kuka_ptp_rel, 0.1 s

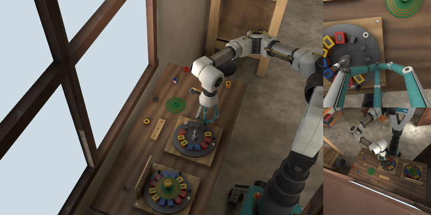R joints 72 32 -75 106 -106 98 10, 439 -34 62, 0 1 -100, -49 -87 -1, 0, tips 0 -4 199, 6 4 200, -6 4 200. Torso joints 357. Base. Camera 147 951 1386, 30 -56 -77, -89 -46 0

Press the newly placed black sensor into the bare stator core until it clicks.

PTP_REL {A1 0.00, A2 0.12, A3 0.01, A4 0.30, A5 0.00, A6 0.03, A7 0.17}
